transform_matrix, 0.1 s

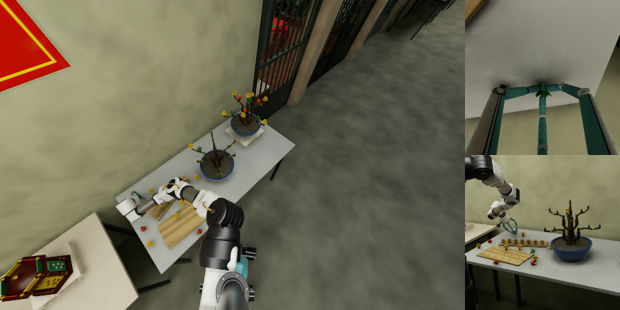R 719 -394 23, 32 -43 -84, 95 14 29, 18, tips 0 -14 199, 14 9 199, -14 8 199. Base. Head -83 58. Camera -16 -77 1254, 6 -53 -85, -99 -12 0
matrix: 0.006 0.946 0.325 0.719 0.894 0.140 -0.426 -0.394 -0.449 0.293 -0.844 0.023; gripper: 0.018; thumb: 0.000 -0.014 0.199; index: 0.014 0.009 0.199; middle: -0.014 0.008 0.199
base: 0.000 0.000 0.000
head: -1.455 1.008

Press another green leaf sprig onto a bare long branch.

matrix: 0.006 0.946 0.324 0.719 0.894 0.140 -0.426 -0.394 -0.448 0.292 -0.845 0.021; gripper: 0.003; thumb: 0.000 -0.005 0.196; index: 0.001 -0.001 0.194; middle: 0.002 0.000 0.193
head: -1.454 1.008
